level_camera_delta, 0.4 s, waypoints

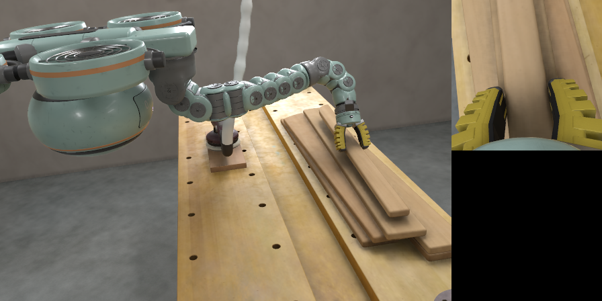R 315 543 1192, 3 83 -55, -100 1 -4, 45. Camera 644, -4 40 92, 99 11 0

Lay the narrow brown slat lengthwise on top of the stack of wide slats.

R502521502498499500491
